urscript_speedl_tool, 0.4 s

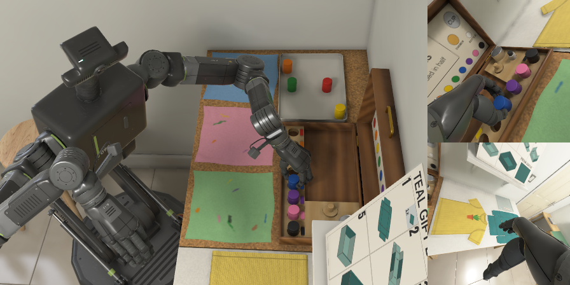R -273 1072 628, 0 100 0, 77 0 -64, 96, tips 15 -12 123, 21 106 124, 4 106 125, -13 107 122, -28 104 102. L 128 1382 989, 0 100 0, -84 0 55, 26, tips 15 -24 125, 24 -65 126, 6 -66 125, -10 -43 56, -22 -42 50. Base. Camera 1433, -6 77 64, 100 8 0

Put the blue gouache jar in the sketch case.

speedl(in_tool([0.000, 0.000, 0.000, 0.00, 0.00, 0.00]), a=5) # right
rq_move(0) # right
set_thumb([0.000, 0.000, 0.000]) # right
set_index([0.000, 0.000, 0.000]) # right
set_middle([0.000, 0.000, 0.000]) # right
set_ring([0.000, 0.000, 0.000]) # right
set_little([0.000, 0.000, 0.000]) # right
speedl(in_tool([0.001, 0.001, 0.018, 0.00, 0.00, 0.00]), a=5) # left
rq_move(224) # left
set_thumb([0.000, 0.000, 0.000]) # left
set_index([0.000, 0.000, 0.000]) # left
set_middle([0.000, 0.000, 0.000]) # left
set_ring([0.000, 0.000, 0.000]) # left
set_little([0.000, 0.000, 0.000]) # left
set_base([0.000, 0.000, 0.000])
